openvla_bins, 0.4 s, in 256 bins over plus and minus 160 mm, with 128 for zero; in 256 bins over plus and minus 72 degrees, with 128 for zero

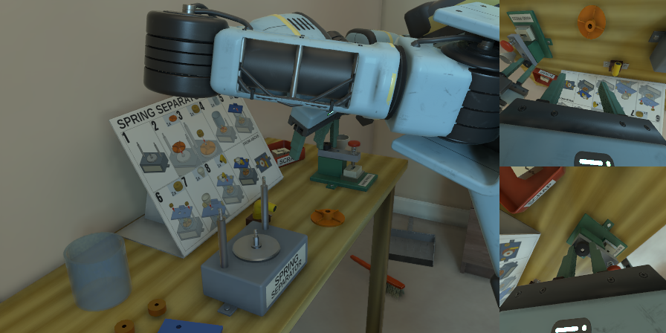R 190 -58 1149, 4 93 38, 95 -15 26, 25. L 115 -42 925, -14 66 74, -73 44 -52, 62. Base. Camera 493, -4 -92 -39

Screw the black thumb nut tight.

128 129 128 132 192 154 40 128 128 128 128 128 128 144 128 128 128
